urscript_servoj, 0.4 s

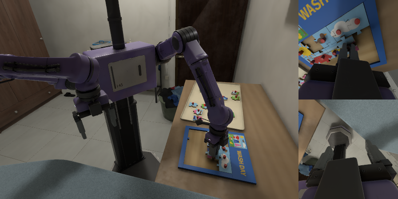R joints 155 63 42 127 86 104 -161, 382 -248 295, 0 0 -100, 0 -100 0, 94. L joints 121 -13 -2 87 25 -40 10, 543 181 41, 0 0 -100, 3 -100 0, 11. Torso joints 750. Base. Camera 858 -318 649, -75 43 -50, 53 84 -7
servoj([2.7105, 1.0926, 0.7309, 2.2209, 1.4945, 1.8100, -2.8066]) # right
rq_move(0) # right
servoj([2.1155, -0.2278, -0.0333, 1.5106, 0.4384, -0.7062, 0.1766]) # left
rq_move(226) # left
set_torso([0.750])
set_base([0.000, 0.000, 0.0000])

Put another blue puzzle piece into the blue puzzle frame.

servoj([2.0852, -0.2277, -0.0359, 1.4944, 0.4334, -0.6898, 0.1705]) # left
rq_move(255) # left
set_base([0.000, 0.000, 0.0001])
